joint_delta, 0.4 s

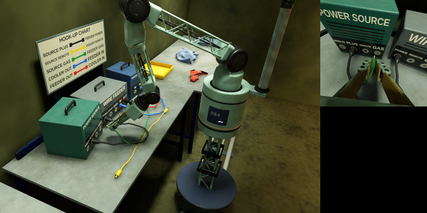R joints 45 59 138 20 -61 10, 449 -567 99, 24 -66 -71, -95 -32 -2, 16. Torso joints 333. Base. Camera 1449 153 1006, -78 -32 -53, -41 91 4

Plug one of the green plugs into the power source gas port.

R500515461549527489484
